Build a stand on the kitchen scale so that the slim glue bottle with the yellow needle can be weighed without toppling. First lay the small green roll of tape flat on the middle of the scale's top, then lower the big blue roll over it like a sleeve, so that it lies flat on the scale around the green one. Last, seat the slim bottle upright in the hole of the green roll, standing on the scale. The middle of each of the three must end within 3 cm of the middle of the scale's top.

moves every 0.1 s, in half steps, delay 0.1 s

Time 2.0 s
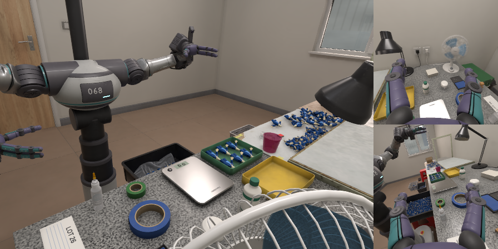C524 R421561359585507552551514415083t500450596i508549597m492549597e353531373 L512519425540507409408507460083t500550596i508451597m492451597e496534516

hold
L494510495504500500500t500496500i500504500m500504500
L485526487508502503500t500492503i500506502m500506502
L474546476515502507500t500499500i500501500m500501500
L465564469521502510500t500497501i500502501m500502501
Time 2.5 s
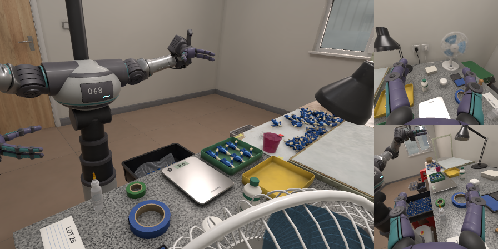C524 R421561359585507552551514415083t500450596i508549597m492549597e353531373 L510523423539512409408507462079t500545597i508455598m492455598e496533516

L457574464523504510500t500489502i500509502m500509502
L455578462525504510500t500501499i500500499m500500499
L455580464527504511500t500498500i500502500m500502500
L457580466525504510500t500507497i500495498m500495498
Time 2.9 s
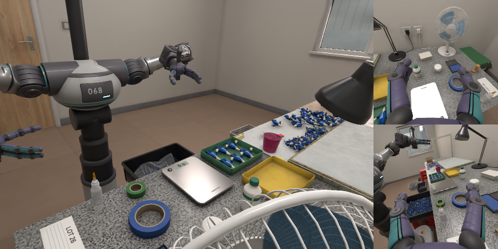C524 R421561359585507552551514415083t500450596i508549597m492549597e353531373 L501539415535531412407507465071t500542598i508458598m492458598e498528508

L457582468525504510500
L455582470527504511500
L454582472525504510500
L454582474525504510500
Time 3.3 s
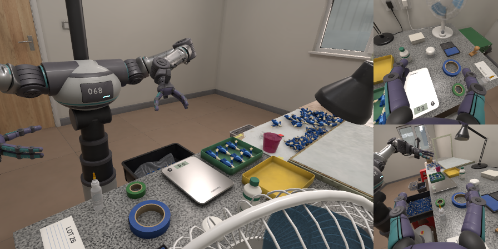C524 R421561359585507552551514415083t500450596i508549597m492549597e353531373 L491558408530551419405506469080t500546596i508455597m492455597e499523494

L454582478525504510500e501510422
L452584479525504510500e499516424
L452584479525502510500e493522421
L451584481525502510500
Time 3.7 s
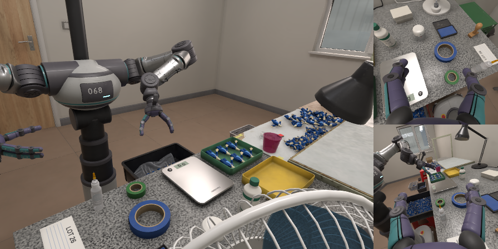C524 R421561359585507552551514415083t500450596i508549597m492549597e353531373 L480577403523567430404504473081t500547596i508454597m492454597e499524477

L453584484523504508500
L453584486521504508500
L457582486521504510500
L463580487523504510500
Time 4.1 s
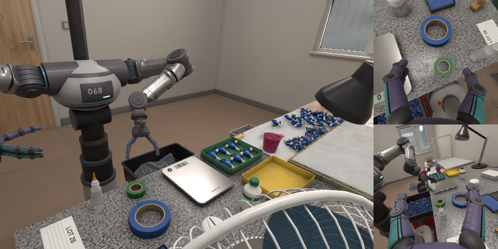C524 R421561359585507552551514415083t500450596i508549597m492549597e353531373 L469596399516580443403502476081t500547596i508454597m492454597e496532460

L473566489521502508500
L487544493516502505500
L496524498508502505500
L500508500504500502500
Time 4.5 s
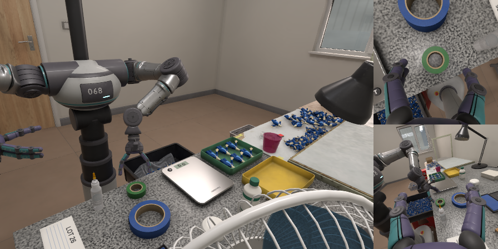C524 R421561359585507552551514415083t500450596i508549597m492549597e353531373 L465609397511588454402500478081t500547596i508454597m492454597e491538450

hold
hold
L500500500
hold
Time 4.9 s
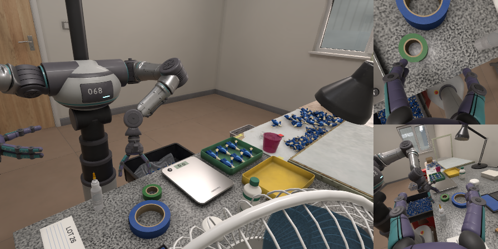C524 R421561359585507552551514415083t500450596i508549597m492549597e353531373 L465609397510589455403500478081t500547596i508454597m492454597e491539450

hold
L516500497500502500500t500498500i500501500m500501500
L535500495498504500500t500495502i500502501m500502501
L551502493498504500500t500491502i500506501m500506501
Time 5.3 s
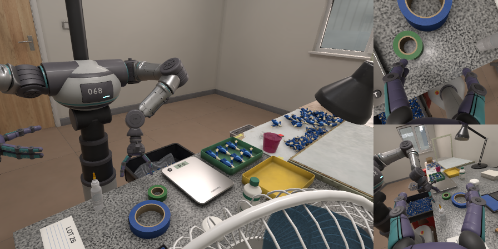C524 R421561359585507552551514415083t500450596i508549597m492549597e353531373 L467610397510589455402500479079t500546596i508455597m492455597e491539450

L557506489498506500500t500499500i500501500m500501500
L547510490t500496501i500503501m500503501e509508511
L529512493500504500500t500504499i500498499m500498499e507510509
L514508497
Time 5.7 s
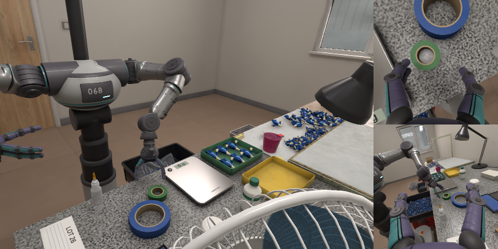C524 R421561359585507552551514415083t500450596i508549597m492549597e353531373 L478611395508588453402500482071t500541597i508458598m492458598e494539454

hold
hold
hold
L510496499500498500500
L520492496498496500500
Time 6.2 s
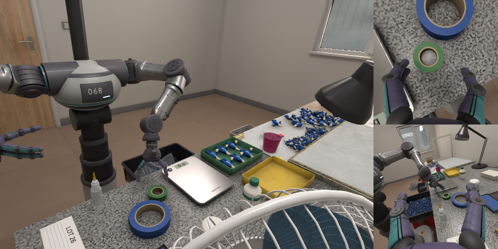C524 R421561359585507552551514415083t500450596i508549597m492549597e353531373 L479612395508588453401500483076t500544596i508456597m492456597e494540454

L518498496498496500500
L512504497500496500500
L508504499
hold
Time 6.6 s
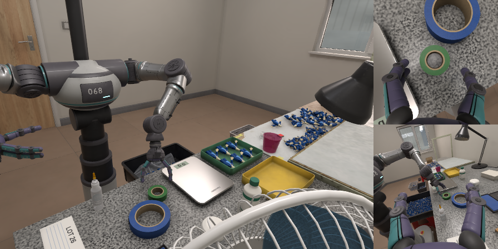C524 R421561359585507552551514415083t500450596i508549597m492549597e353531373 L482612394509588453402500480076t500544596i508456597m492456597e495540455

hold
hold
L499512494
L501526490
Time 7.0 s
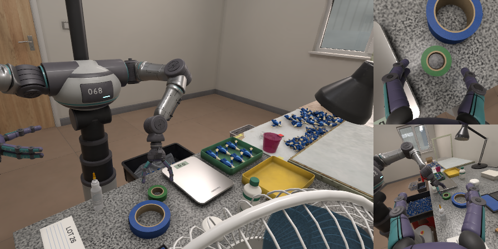C524 R421561359585507552551514415083t500450596i508549597m492549597e353531373 L483612394509588453402500480076t500544596i508456597m492456597e495540455

L503532488
L503532490
L501526492
L501520494
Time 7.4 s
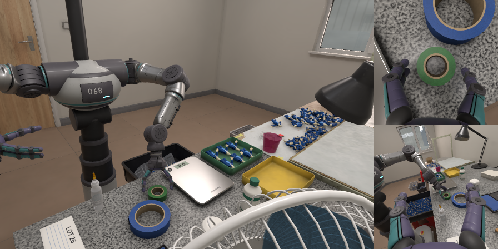C524 R421561359585507552551514415083t500450596i508549597m492549597e353531373 L483619391509588453402500480076t500544596i508456597m492456597e493545452

hold
L500502500
L500500500
hold
Lt500498500i500502500m500502500
Lt500495500i500505500m500505500
Lt500495500i500505500m500505500
Li500505500m500505500
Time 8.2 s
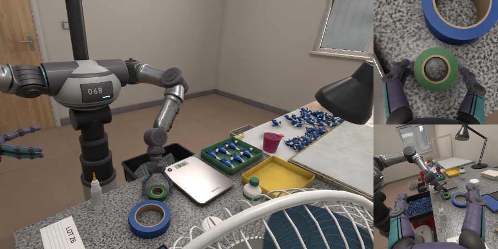C524 R421561359585507552551514415083t500450596i508549597m492549597e353531373 L483621390509588453402500480070t500541596i508459597m492459597e492547451

Lt500498500i500505500m500505500
Lt500498500i500505500m500505500
Lt500498500i500505500m500505500
Lt500497500i500505500m500505500
Lt500497500i500506500m500506500
Lt500498500m500505500
Li500502500m500502500
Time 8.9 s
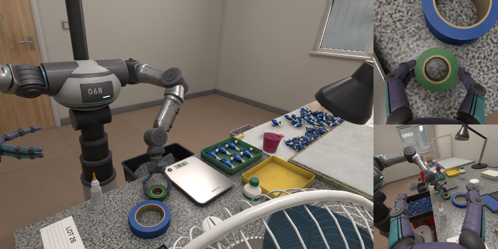C524 R421561359585507552551514415083t500450596i508549597m492549597e353531373 L483621390509588453402500480057t500537596i508468597m492468597e492547451

Lt500491500i500505500m500505500
Lt500485500i500509500m500509500
Lt500483500i500511500m500511500
L500496500t500484499i500514499m500514499
L500482500t500483499
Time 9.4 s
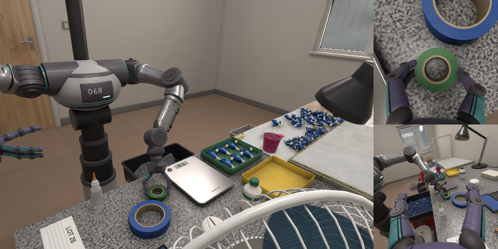C524 R421561359585507552551514415083t500450596i508549597m492549597e353531373 L483621390509588453402500480055t500535596i508468597m492469597e492547451

L502466502
L508446505500498500500
L517436512
L542448526
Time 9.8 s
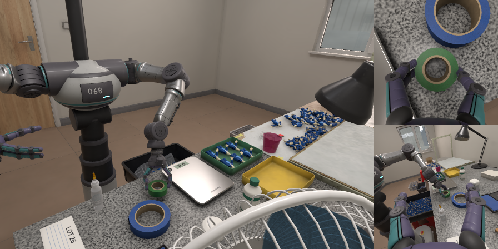C524 R421561359585507552551514415083t500450596i508549597m492549597e353531373 L484614391510588453402500479055t500535596i508469597m492469597e493542452

L567468538500498500500
L576484545
L578494547
L580500548500498500500
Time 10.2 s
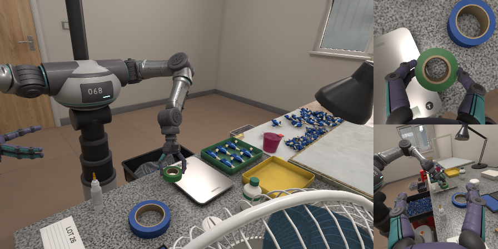C524 R421561359585507552551514415083t500450596i508549597m492549597e353531373 L497606398510588453402500478055t500535596i508469597m492469597e498535462

L580506548
L568514542
L555522533500500498500
L532528519
